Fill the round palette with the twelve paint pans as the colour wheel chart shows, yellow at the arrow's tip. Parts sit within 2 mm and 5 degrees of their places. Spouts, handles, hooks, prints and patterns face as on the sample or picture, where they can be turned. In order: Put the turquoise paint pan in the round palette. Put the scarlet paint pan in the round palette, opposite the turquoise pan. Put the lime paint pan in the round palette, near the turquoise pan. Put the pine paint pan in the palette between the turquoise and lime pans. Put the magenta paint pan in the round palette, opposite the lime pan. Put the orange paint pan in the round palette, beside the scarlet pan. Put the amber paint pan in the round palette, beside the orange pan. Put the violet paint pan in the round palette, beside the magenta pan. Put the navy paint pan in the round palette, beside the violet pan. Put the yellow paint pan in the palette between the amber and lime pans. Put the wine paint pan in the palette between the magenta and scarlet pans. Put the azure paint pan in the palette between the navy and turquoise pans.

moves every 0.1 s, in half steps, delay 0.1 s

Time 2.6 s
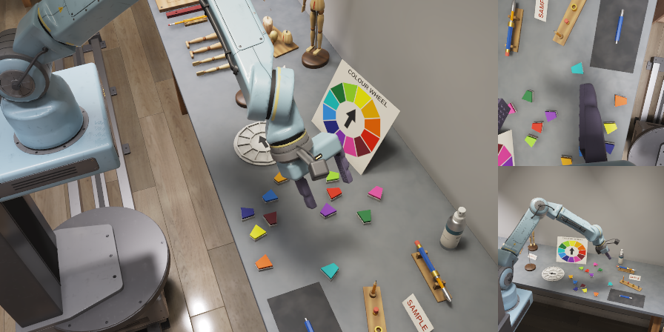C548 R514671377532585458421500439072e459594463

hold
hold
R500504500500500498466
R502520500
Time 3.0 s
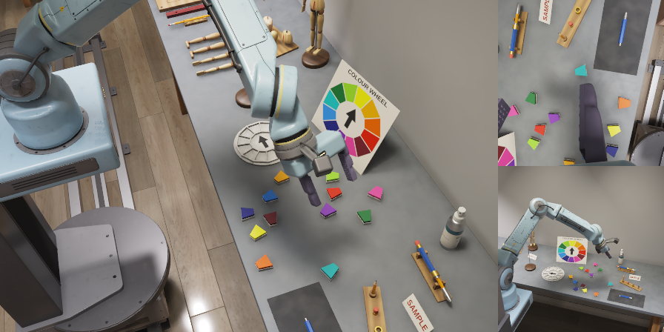C548 R515671378533584457421500439072e459595464

R505538497
R507560495
R508574494
R510580494
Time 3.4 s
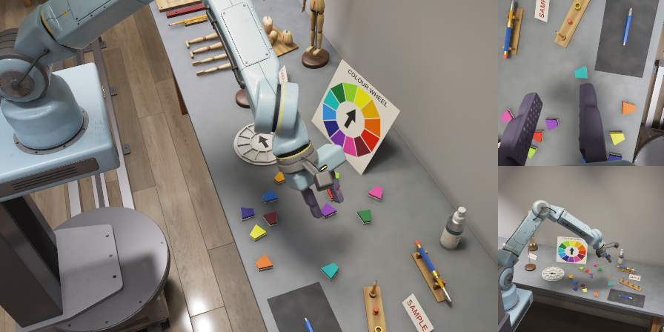C548 R516681377533584457421500439038e461598462

R510580492
R510578494
R508580494
R510580494500502500500
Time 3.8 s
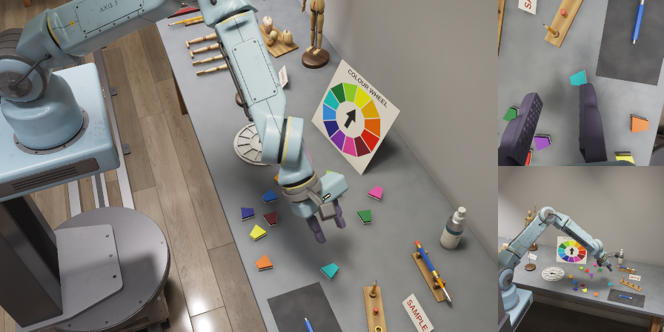C548 R518698376533584457421500439038e466608457

R508578494
R507574495
R505566495
R504552499
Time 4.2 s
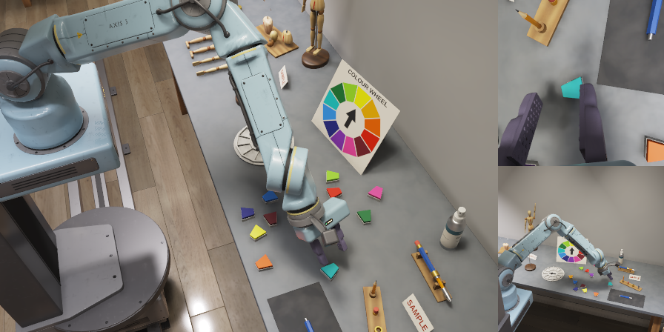C548 R520715375533584456420500440038e470619452

R502536500
R502516500
hold
hold
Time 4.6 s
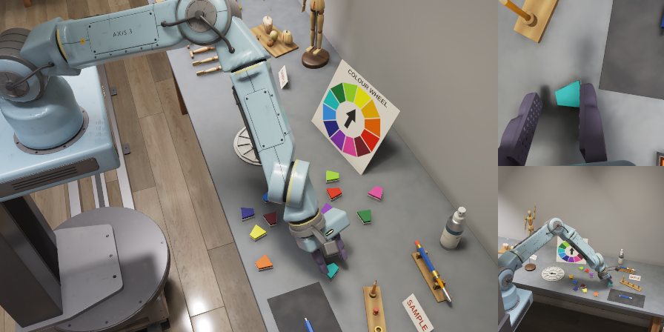C548 R520721374533584456420500440038e472625449

hold
R500516502
R499528504
R499528504
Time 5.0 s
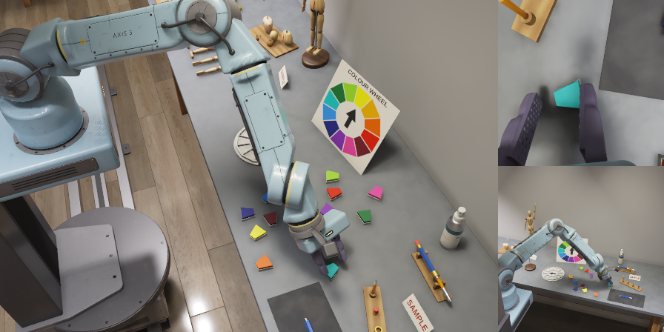C548 R520723375533584456420500440038e472625449

R502518502500500498500
R502510502
R500504500500500500487
R500504500
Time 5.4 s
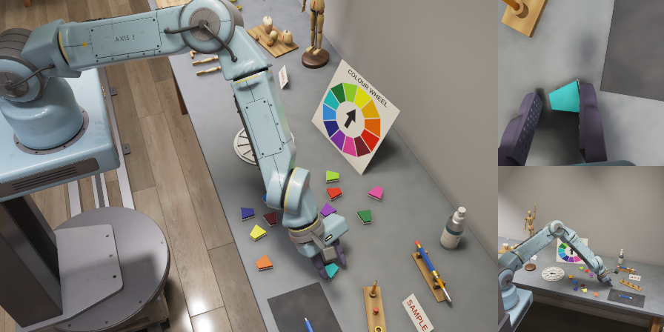C548 R520727375533584457420500440038e473628449

hold
hold
hold
R500502500500498500495
hold
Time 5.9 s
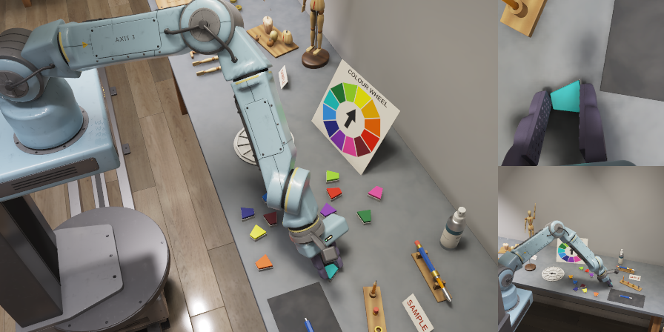C548 R520727375533584456420500440029e473629449

R500502500500500500500
hold
hold
R500492500
R499480504
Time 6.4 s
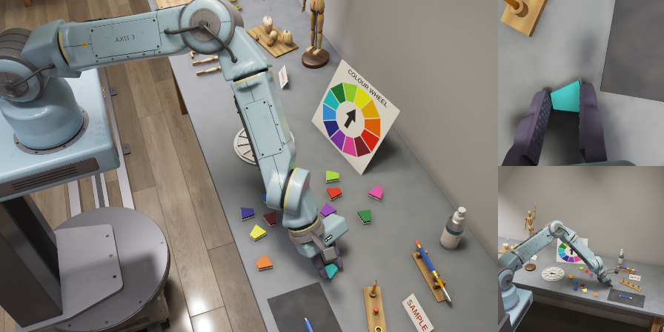C548 R520727375533584457420500439029e473629449

R493468515500502500500
R482464533500504500500
R471466555500504500500
R462472576500506500500
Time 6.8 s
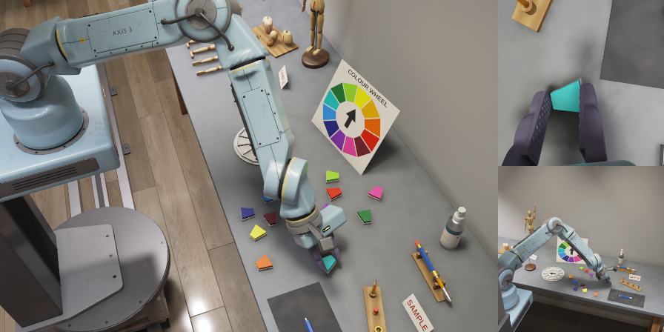C548 R519721378533584456420501440029e472623452

R458480585500506500500
R456486586500506502500
R456488586500508502500
R456492584500508502500
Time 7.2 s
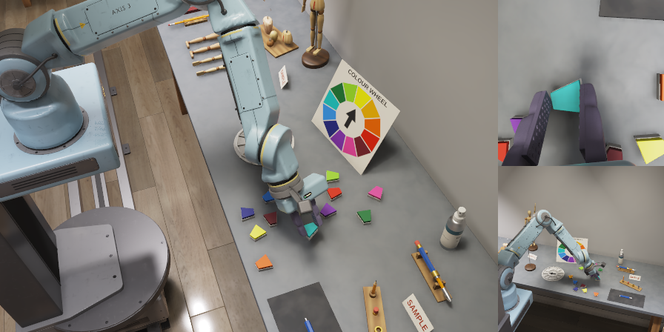C548 R510716396531584455417501444029e468616471

R456494584500506500500
R456496586500506500500
R455498588500506500500
R456500586500506502500
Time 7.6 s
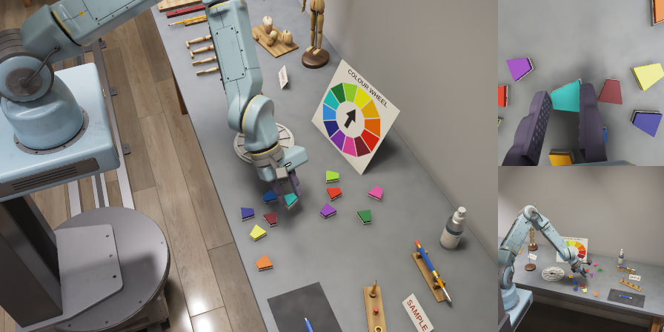C548 R501715415529584454415501448029e462614490

R456500586500508502500
R456502586500508500500
R455506588500506500500
R456508584500506502500
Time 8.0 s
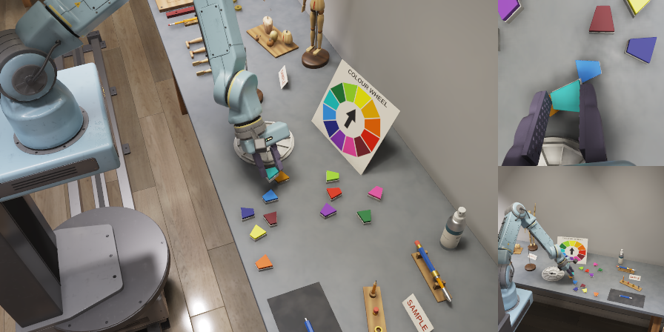C548 R491715434527584452412501453029e453610506

R456510584500506502500
R457512582500506500500
R463518574502506500500
R470520561502506500500
